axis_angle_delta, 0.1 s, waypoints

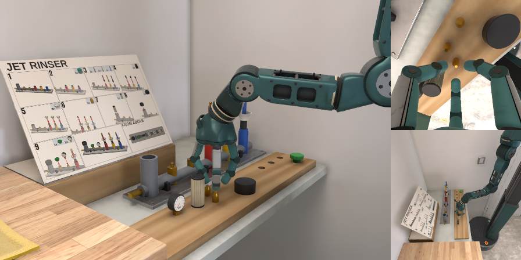R 339 229 54, 0 0 -100, -87 -49 0, 33, tips 0 -25 153, 22 13 152, -21 12 152. Base. Camera -339 673 382, 84 -48 -25, -50 -87 0

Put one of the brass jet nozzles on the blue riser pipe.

position: 0.0 0.0 -2.0; rotation: -0.82 0.30 -0.48 0.5; gripper: 1.5; thumb: 0.0 1.1 -0.4; index: -1.2 -0.7 -0.5; middle: 1.2 -0.7 -0.5
base: -0.1 0.0 0.0
